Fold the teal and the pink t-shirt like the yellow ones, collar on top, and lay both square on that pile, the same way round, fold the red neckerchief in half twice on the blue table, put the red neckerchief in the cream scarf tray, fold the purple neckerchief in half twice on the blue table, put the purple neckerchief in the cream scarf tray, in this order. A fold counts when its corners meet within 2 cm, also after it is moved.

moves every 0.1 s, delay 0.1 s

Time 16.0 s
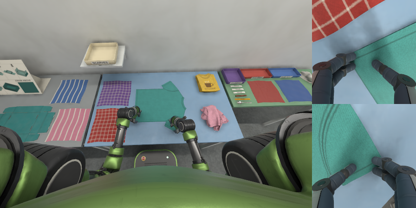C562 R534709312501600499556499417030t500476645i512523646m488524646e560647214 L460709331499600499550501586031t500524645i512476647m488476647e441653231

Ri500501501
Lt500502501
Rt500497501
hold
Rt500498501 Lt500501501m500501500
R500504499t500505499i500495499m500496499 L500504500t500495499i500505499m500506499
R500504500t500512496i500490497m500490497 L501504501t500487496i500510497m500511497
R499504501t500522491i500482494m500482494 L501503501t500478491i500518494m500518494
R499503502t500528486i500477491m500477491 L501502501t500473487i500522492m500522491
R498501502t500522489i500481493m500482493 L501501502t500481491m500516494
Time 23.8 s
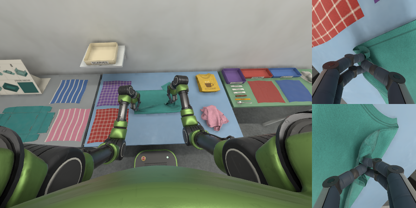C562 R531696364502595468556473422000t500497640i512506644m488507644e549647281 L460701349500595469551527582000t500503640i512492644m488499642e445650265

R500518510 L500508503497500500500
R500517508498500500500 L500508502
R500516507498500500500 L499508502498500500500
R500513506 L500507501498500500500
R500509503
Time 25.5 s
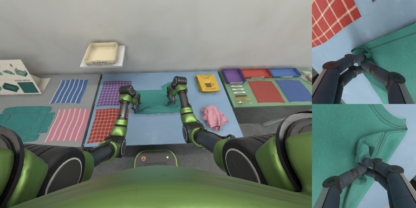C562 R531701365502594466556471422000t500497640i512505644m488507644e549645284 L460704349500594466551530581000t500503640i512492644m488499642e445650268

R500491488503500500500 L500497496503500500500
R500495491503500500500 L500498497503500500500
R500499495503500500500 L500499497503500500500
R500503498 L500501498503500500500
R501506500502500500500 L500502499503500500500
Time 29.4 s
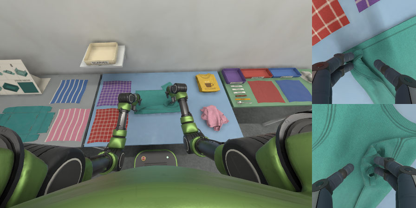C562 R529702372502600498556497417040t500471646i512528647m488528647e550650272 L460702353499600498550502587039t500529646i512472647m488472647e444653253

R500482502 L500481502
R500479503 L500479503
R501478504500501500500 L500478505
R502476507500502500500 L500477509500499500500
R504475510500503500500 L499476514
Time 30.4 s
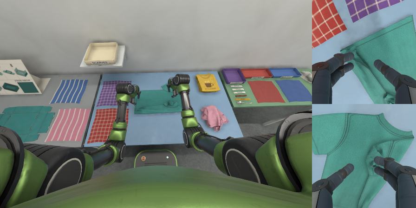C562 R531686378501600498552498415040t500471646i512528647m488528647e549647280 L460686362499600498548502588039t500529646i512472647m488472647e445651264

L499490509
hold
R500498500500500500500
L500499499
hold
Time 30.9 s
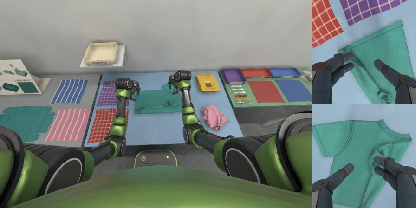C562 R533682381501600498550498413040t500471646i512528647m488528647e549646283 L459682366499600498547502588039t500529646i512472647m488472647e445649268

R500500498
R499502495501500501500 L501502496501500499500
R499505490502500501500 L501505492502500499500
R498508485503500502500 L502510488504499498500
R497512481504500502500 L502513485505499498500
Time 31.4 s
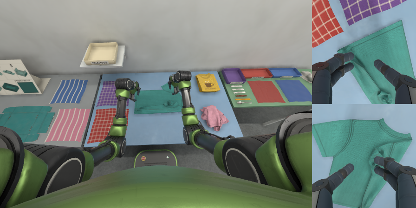C562 R532682380501600499550499413040t500471646i512528647m488528647e550647281 L460682365500600498547502588039t500529646i512472647m488472647e445650267

R496514477505500503500 L503516482506499497500
R496517474506500504500 L503518480506499497500
R496518472507500504500 L504519478507499497500
R496519471507500504500 L504520477507499497500
R495519471507500504500 L504520476507499496500
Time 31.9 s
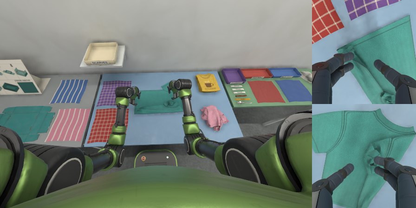C562 R531688372497600506550506413040t500471646i512528647m488528647e551651269 L461688359503600506546494589039t500529646i512472647m488472647e444652256

R495519472507500504500 L504520477507499496500
R496518474506500504500 L503519479506499497500
R496516476506500503500 L503517481506499497500
R497513479505500503500 L503514484505499498500
R497511483504500502500 L502512486504499498500
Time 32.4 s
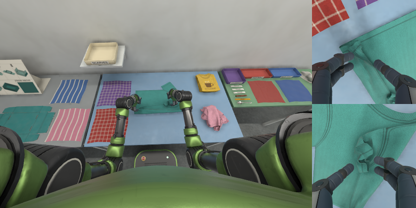C562 R529695362492599514549517414040t500471646i512528647m488528647e552653254 L462696351507599514544484588039t500529646i512472647m488472647e443653242

hold
R499504493 L501504495502500499500
hold
hold
hold
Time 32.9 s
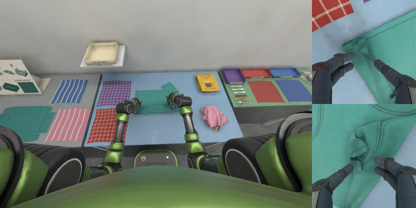C562 R528698358490598518549520415040t500471646i512528647m488528647e553653248 L463699348509598518543480588039t500529646i512472647m488472647e442653237

hold
R500503499502500501500 L499501499501500499500
R499506499504500502500 L499503498502500499500
R498509499505500503500 L498505498503500499500
R498510500506500504500 L498505498504500498500
R498510500506500504500 L498505498504500498500
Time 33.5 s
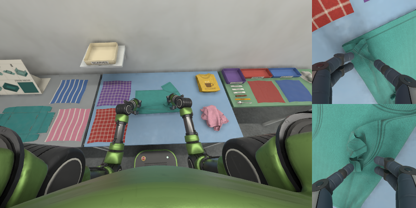C562 R528700358488597520549523416040t500471646i512528647m488528647e553653246 L463700348510598520543478587039t500529646i512472647m488472647e442653235

R499510500507500504500 L498505498504500498500
R499509500507500504500 L499505498504500498500
R499508501506500503500 L499504499504499498500
R499505501506500503500 L498503499504500498500
R500503502505500502500 L498503499
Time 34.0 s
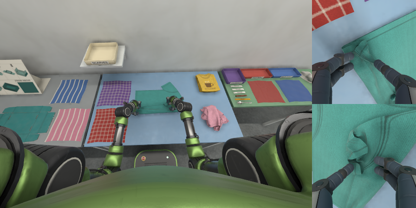C562 R527704359483594528547533418040t500471646i512528647m488528647e554653243 L462702348512596525542472586039t500529646i512472647m488472647e442653232

R500502503504500502500 L498502500503500499500
R500501506503500502500 L498502502
R500501509 L498501504
R499500513502500501500 L498501507501500499500
R499499517 L499500509
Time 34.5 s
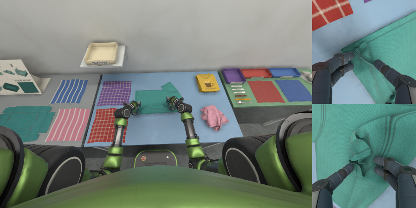C562 R527705361481592533546538420040t500471646i512528647m488528647e554653242 L461703349514595528542469585039t500529646i512472647m488472647e442653232

R499499519 L499500511
R499499521499500500500 L498500513
R499500522 L498500515500500501500
R499499522499500499500 L498500515
R499499521499500499500 L498500515499500501500
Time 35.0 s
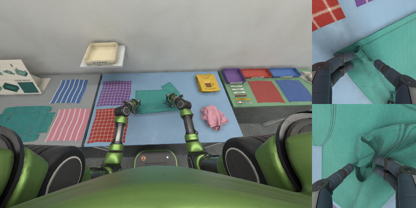C562 R527705368481592533546539420040t500471646i512528647m488528647e553653250 L461704353515595529542468585039t500529646i512472647m488472647e443653236

R500499520 L498500514
R500499519 L497500514
R500499518 L497500513
R500499518 L497500512
R500499518 L498501511499500500500
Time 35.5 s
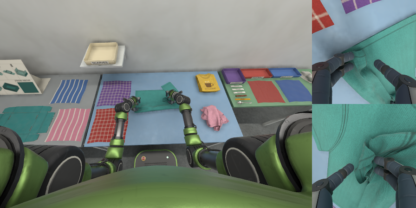C562 R527705376481593532547537420040t500471646i512528647m488528647e552653258 L460704359514595528542469585039t500529646i512472647m488472647e443653242

R500499517 L498502510
R500500517 L498502510
R500500517 L498502510
R500500518 L498501510501500500500
R500499518 L498501510
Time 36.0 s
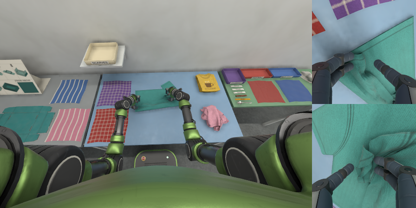C562 R527705383481593532546537420040t500471646i512528647m488528647e552652265 L459705363514595527542470586039t500529646i512472647m488472647e443653247

R500499519 L497501510
R500500519 L497500511
R500500519499500500500 L497500511501500500500
R500500518499500499500 L498500511
R501499517498500499500 L498499510
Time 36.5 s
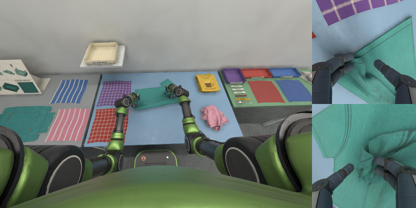C562 R527705391481593532546537420040t500471646i512528647m488528647e551650273 L458706367514595528542469585039t500529646i512472647m488472647e443653251

R501499515498500498500 L498499510500500500500
R500498513497500498500 L499499509499500501500
R500497511497500498500 L499497509498500501500
R499494509496500498500 L500494508498500501500
R500491508496500498500 L500491507497500501500
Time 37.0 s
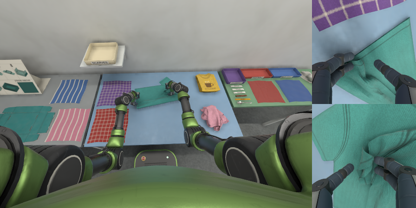C562 R527705397483594529547533418040t500471646i512528647m488528647e551647280 L458705372513595527542470586039t500529646i512472647m488472647e443652255

R500487507496500497500 L501487506497500501500
R500485506496501497500 L501485506497500502500
R499483505496501497500 L502483505497500502500
R499484504496500498500 L502483505497500502500
R499488502497500498500 L501486504
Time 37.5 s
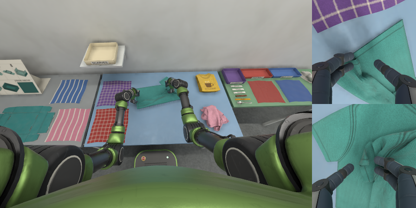C562 R527701399487596524548527417040t500471646i512528647m488528647e550645285 L458701374512597523542474587039t500529646i512472647m488472647e443652259

R500492501498500499500
hold
hold
hold
hold
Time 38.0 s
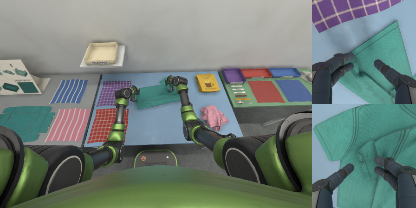C562 R527698400488597521548524416040t500471646i512528647m488528647e550644287 L458698375511597522543476587039t500529646i512472647m488472647e443651261

R500499499
hold
Re500503501 L501499499e500503502
R500498499e500507501 Le500507502
Re500512501 Le500513502
Re500517502 Le500517503
Re500521502 L500498499e500521504
Re500523502 Le500523505
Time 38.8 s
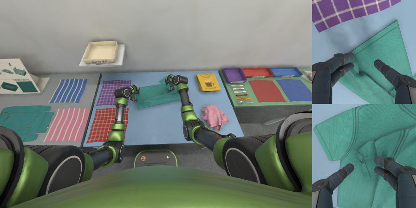C562 R527702401488597521548524416040t500471646i512528647m488528647e550651288 L459702376510597522542476587039t500529646i512472647m488472647e444658262

Re500525503 Le500525505
Re500526504 Le500526506
Re500526504 Le500527507
Re500525505 Le500526507
R500499499e500523505 L500500499e500523508
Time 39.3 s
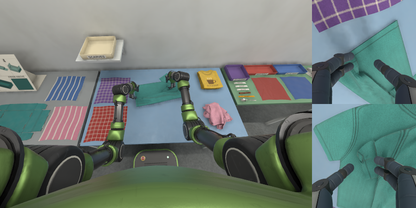C562 R530692403488597521549524416040t500471646i512528647m488528647e553651291 L461692378510597522542476587039t500529646i512472647m488472647e447659265

Re500520505 Le500520507
Re500516505 Le500517506
R500500499
hold
hold
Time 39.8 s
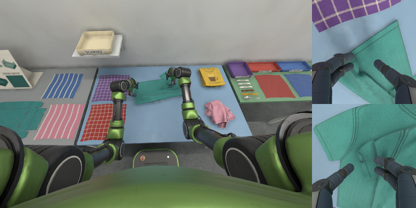C562 R524683401488597521549524416040t500471646i512528647m488528647e547650290 L455683376510597522542476587039t500529646i512472647m488472647e441657265

hold
R500501501498501499500t500506500i500495500m500494500 L500501498498498501500t500494500i500505500m500505500
R500501503496503498500 L501501496496496501500
R500502505494505497500i500495500 L502502494493494502500i500505500m500505500
R501503506492507496500t500505500i500495500m500495500 L502503493491493503500t500495500i500505500m500505500
R501504507490509496500t500501500i500499500m500499500 L503503492490492504500t500496499i500502500m500502500
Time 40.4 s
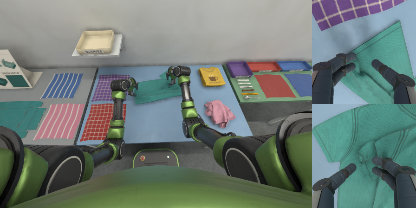C562 R527673401490598518547521414030t500476646i512524647m488523647e550639292 L459673375509598519540479589030t500523646i512476647m488477647e445647265

R502505508489509495500t500509497i500494498m500493498 L503504490489491504500t500487495i500510497m500509497
R502505508489510495500t500502500i500497500m500498500 L503504490489490504500t500496498i500503499m500503499
R502504508490509495500t500507498i500495499m500494499 L502504490489490504500t500490497i500509498m500508498
R501503506491508496500t500511496i500491498m500491497 L502503492490492504500t500506503i500498502m500498502
R501502505493506496500t500498501i500501501m500501501 L501503493492494503500
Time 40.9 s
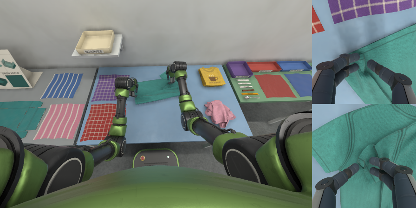C562 R528676404497600505537505407019t500482645i512518646m488518646e548633300 L460675371503600505529494595014t500514643i512484645m488483645e446646269

R501501503495504497500m500504501
Ri500505502m500506502 Li500498500
Rt500496501 Lt500501500
hold
hold
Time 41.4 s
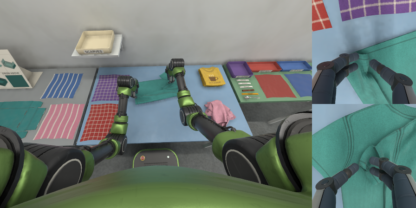C562 R528676405501600498532498405022t500480646i512519647m488519647e546630305 L460676369500600498524502597021t500520646i512482646m488481647e447645271

hold
hold
L501499499
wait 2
R500502499 L501502499
R499505499 L502505499500501500500
R499508499 L502508499500502500500
R499509498500499500500 L502511499500503500500
R499510498 L502512500500504500500
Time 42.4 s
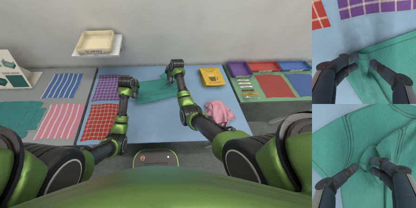C562 R528678406501600498532498405022t500480646i512519647m488519647e546630305 L461677369500600498525502597021t500520646i512481646m488481647e447645271

R499511498 L502513500500504501500
R499510499 L502512500
R499508499500499500500 L502510500500503500500
R500505499 L501506500
hold
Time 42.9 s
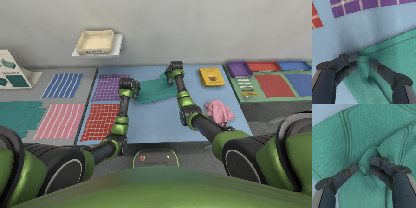C562 R528682405501600498533497406022t500480646i512519647m488519647e546630304 L461682369499600498530502595021t500520646i512481646m488481647e447646270

L500501499
Rt500501500i500499500m500499500 Lt500499500m500501500
Rt500506498i500495498m500495498 Lt500495498i500503499m500504498
Rt500511496i500491497m500491497 Lt500498500i500501500m500501500
Rt500514494i500489496m500489496 Lt500496499i500504499m500504499
Rt500509497i500493498m500493498 Lt500492497i500506498m500507498
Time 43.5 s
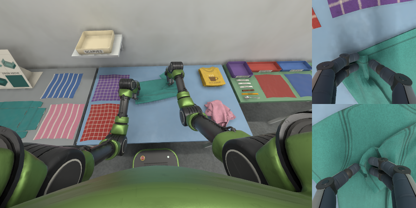C562 R528682405501600498533497406013t500485644i512515645m488515645e546630304 L461683370500600498531502595017t500517645i512483646m488483646e447646270

Rt500502500i500497500m500498500 Lt500489496i500508497m500509497
Rt500498502i500500501 Lt500490496i500508497m500508497
Rt500497502i500501501m500501501 Lt500493497i500507498m500507498
Rt500499501i500500501m500500501 Lt500495498m500505499
Rt500503500i500497500m500497500 Lt500495499i500504500m500505499
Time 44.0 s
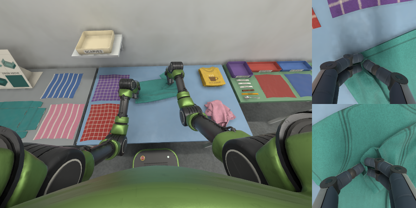C562 R528682405501600498533497406001t500491642i512509644m488510644e546630304 L461683370500600498531502595000t500507641i512491643m488491644e447646270

Rt500505498i500496499m500495499 Li500504500m500505499
Rt500508497i500493498m500493498 Lt500494498i500505499m500506498
Rt500508497i500493498m500493498 Lm500507498
Lt500493497i500506498
Rt500508497i500493497m500493498
Lm500507497
Ri500492497 Lm500508497
Rt500508496m500492497
hold
Rt500509496 Li500506498
Lt500492497
hold
L500499499
R500496497 L500497498
R500493495 L500494497i500507497
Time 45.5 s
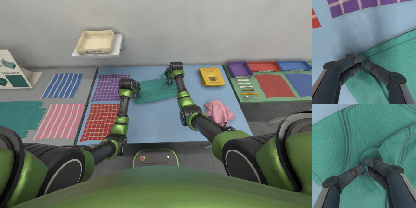C562 R528682405501600498533497406000t500494643i512507645m488506645e546630304 L461683370500600498531502595000t500506642i512493645m488492645e447646270

R501488493 L501491495500501500500
R501485492501499500500 L501489494m500509497
R501482491 L502488493t500492496
R501482491 L501487493500501500500
R501484491500499500500 L501488493t500491496
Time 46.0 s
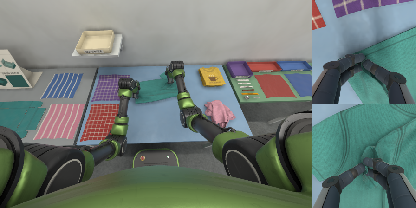C562 R528678403501600499534498406000t500494643i512507645m488506645e546632302 L462680368500600498531502595000t500506643i512493645m488492645e447646269

R501487493 L501490494
R501491495
hold
L500498499
hold
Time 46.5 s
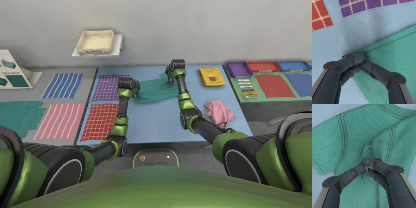C562 R529674401501600499535498406000t500494643i512507645m488506645e547633301 L462677366500600498532502595000t500506643i512493645m488492645e447646269

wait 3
L499499499
hold
hold
R501492495500499500500 L500496497500501500500
R501485490 L501494495
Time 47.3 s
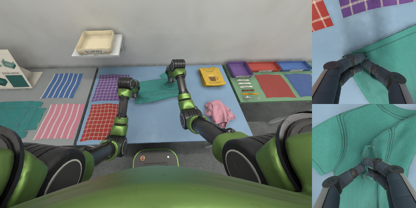C562 R529674401501600498535498406000t500494643i512507645m488506645e547633301 L462676366500600498532502595000t500506643i512493645m488492645e447646269

R502477484500498500500 L501491493
R502474481500498500500 L501490492500502500500
R503471478500497500500 L501489491
R503469476500497500500 L501488490500502500500
R503469473499497500500 L501488488500502500500
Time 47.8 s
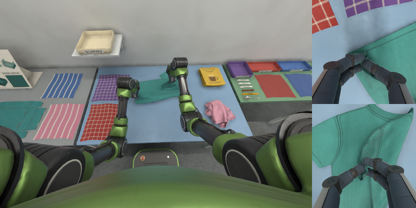C562 R529665395501600499537499407000t500494643i512507645m488506645e547635298 L462673364500600498534502594000t500506643i512493645m488492645e447646268

R503469471499496500500 L502488487500503500500
R504471468499496500500 L502489486
R504474466499496500500 L502490485500503500500
R504480463500496500500 L501492484
R504485461500496500500 L501494483500503500500
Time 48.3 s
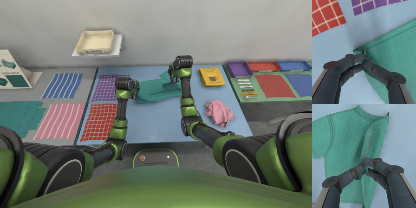C562 R531654384501600499542498409000t500494643i512507645m488506645e548638293 L463669359500600498537502593000t500506643i512493645m488492645e447647265

R505492458500495500500 L501496482500503500500
R505496456499495500500 L501498481500503500500
R506498453499495500500 L501499480500503500500
R506499450499495500500 L500500479500503500500
R506499448500495500500 L500500478500503500500
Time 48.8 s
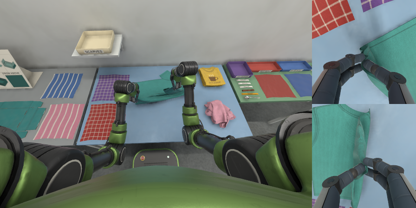C562 R533651368501600499547498412000t500494643i512507645m488506645e550643283 L463668352499600498540502591000t500506643i512493645m488492645e447648260

R505499448500495500500 L501499477500503500500
R505500448499496500500 L501499477500503500500
R504500449499496500500 L501499478500503500500
R503501451499496500500 L501500478499503500500
R502502453 L501501479499503500500
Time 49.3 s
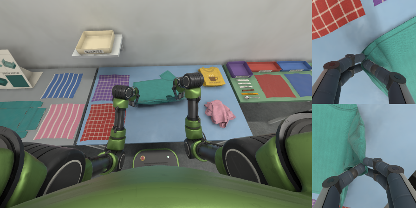C562 R535651348501600499553498415000t500494643i512507645m488506645e552648268 L463668344499600498544502590000t500506643i512493645m488492645e446649253

R502505455500497500500 L500502479
R502508457500497500500 L500503480500502500500
R502512459500497500500 L500505481500502500500
R501514461499497500500 L500505482
R501515464 L499506483500502500500
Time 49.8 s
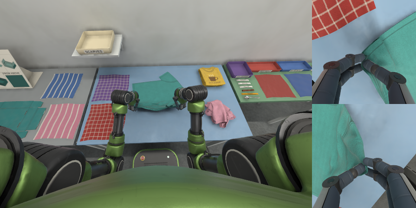C562 R536654331501600499556498417000t500494643i512507645m488506645e554650251 L464669337499600498547502588000t500506643i512493645m488492645e445650246

R501515466499498500500 L499506484
R501515469500498500500 L499507485500502500500
R501515471500498500500 L500506487
R501514474 L500506488
R501512478500499500500 L500505489500501500500
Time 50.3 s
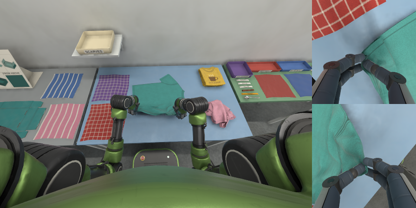C562 R536660319501600498558498419000t500494643i512507645m488506645e557649234 L463672331499600498549502587000t500506643i512493645m488492645e444650239

R501509484500499500500
hold
hold
hold
hold
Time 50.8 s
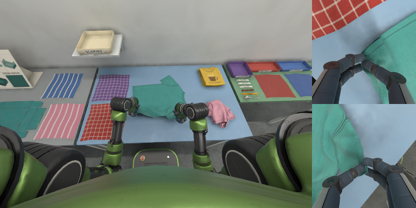C562 R536663314501600498559498419000t500494643i512507645m488506645e558647226 L463673329499600498549502587000t500506643i512493645m488492645e443650236

hold
R500494505 L499498500
R500489511500501500500 L499498502
R500484518 L498497503
R500483521 L498497504
R500482524500501500500 L498497505500499500500
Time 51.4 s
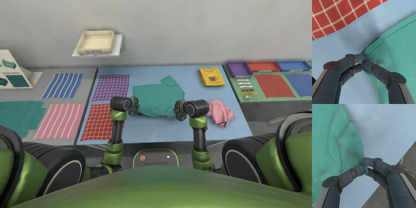C562 R536660318501600498559498419000t500494643i512507645m488506645e557648230 L463673330499600498549502587000t500506643i512493645m488492645e443650237

R500481525500502500500 L498497505
R500481527 L499497506
R499482528500502500500 L498497506501499500500
R499484530500502500500 L499497507
R499486531501502500500 L498497507500499500500
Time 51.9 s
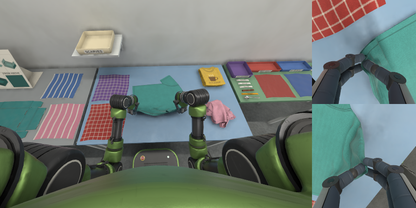C562 R536654328501600498557498418000t500494643i512507645m488506645e555650246 L462672332499600498548502587000t500506643i512493645m488492645e444650240

R499488532501503500500 L499498507500498500500
R499491532501503500500 L499499507
R498495533500503500500 L499499508
R498499533500504500500 L499499509500498500500
R497504534500504500500 L499500509
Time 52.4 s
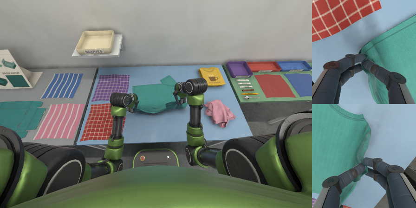C562 R536650341501600498554498416000t500494643i512507645m488506645e553649260 L462671335499600498547502588000t500506643i512493645m488492645e444650242

R497509535501504500500 L500502509500498500500
R496514535501504500500 L500504509500498500500
R496518534501505500500 L500505510501498500500
R495520532501505500500 L500505510501498500500
R495522530501505500500 L500506509501497500500
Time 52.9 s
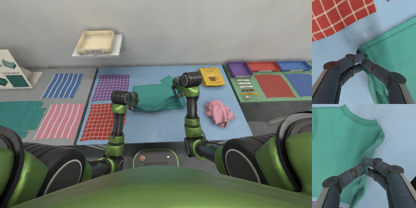C562 R534655355501600498549498413000t500494643i512507645m488506645e552647269 L462672339499600498544502590000t500506643i512493645m488492645e445650246

R495522527501504500500 L500506508
R496522525501504500500 L500506507500498500500
R497521522 L500506506500498500500
R497521520500503500500 L501506505
R497521518500503500500 L501506504
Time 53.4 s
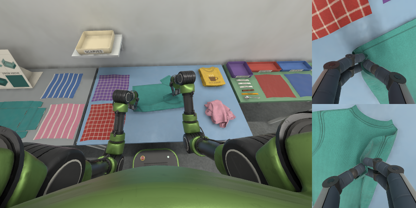C562 R533663365501600498544498410000t500494643i512507645m488506645e551646274 L462675343499600498542502591000t500506643i512493645m488492645e445650247

R497521516500503500500 L501506504500499500500
R498521514501503500500 L501506504
R498520513 L501506504500499500500
R499520511501502500500 L501507503500499500500
R499519510 L501507502
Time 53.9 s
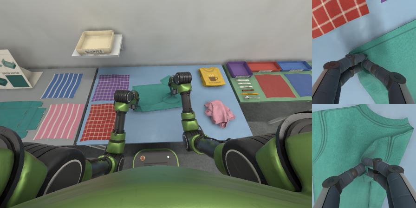C562 R531672371501600498541498409000t500494643i512507645m488506645e550645276 L462678344499600498540502591000t500506643i512493645m488492645e445650248

R499518508500502500500 L501506501500499500500
R499517507 L501505501
R499515505500502500500 L500505501501499500500
R499513504 L500505501
R499509503
